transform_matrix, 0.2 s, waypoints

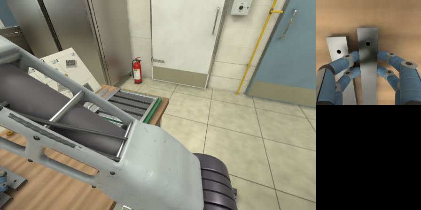R 806 355 20, 0 0 -100, -37 93 0, 32, tips 19 -24 146, 18 24 146, -18 24 147, -18 -24 146. Base. Camera 277 126 535, 53 -58 -62, -74 -67 0
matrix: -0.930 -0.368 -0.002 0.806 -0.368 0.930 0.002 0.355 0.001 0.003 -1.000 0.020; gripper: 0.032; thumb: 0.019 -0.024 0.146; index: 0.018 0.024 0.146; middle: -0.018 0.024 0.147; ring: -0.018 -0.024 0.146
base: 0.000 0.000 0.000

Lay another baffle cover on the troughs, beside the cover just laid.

matrix: -0.930 -0.367 -0.003 0.806 -0.367 0.930 0.002 0.355 0.002 0.003 -1.000 0.021; gripper: 0.015; thumb: 0.018 -0.008 0.140; index: 0.018 0.002 0.138; middle: -0.018 0.001 0.138; ring: -0.018 0.000 0.137
